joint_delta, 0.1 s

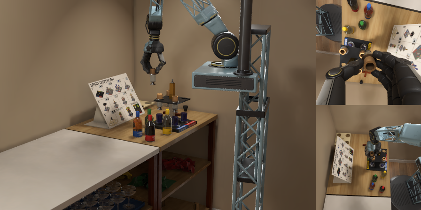R joints -14 34 -54 124 -136 -42 117, 521 -263 353, 3 -1 -100, 99 -12 3, 29, tips 0 -24 175, 30 19 176, 0 28 178, -30 20 177. Torso joints 707. Base. Camera -310 2367 827, 28 -93 -24, -96 -29 1

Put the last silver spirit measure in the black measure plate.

R505471443523470484509485t500506498i500500500m500489497r500500500
